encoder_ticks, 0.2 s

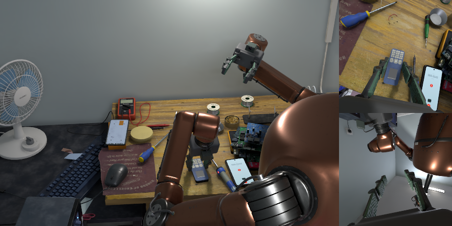R joints 38 40 -3 76 -38 104 96, 508 -225 371, -36 93 12, -91 -32 -25, 62. L joints 53 15 -43 92 -145 89 25, 568 -108 31, 33 -24 -91, -59 -81 0, 46. Torso joints 340. Camera -336 994 1230, 56 -60 -57, -74 -67 -2
2480,2504,2017,2912,1614,3229,3145,62,2651,2216,1563,3091,403,3063,2328,46,340

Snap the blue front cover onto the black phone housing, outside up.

2480,2504,2017,2911,1614,3229,3144,62,2653,2215,1565,3086,410,3067,2325,62,340
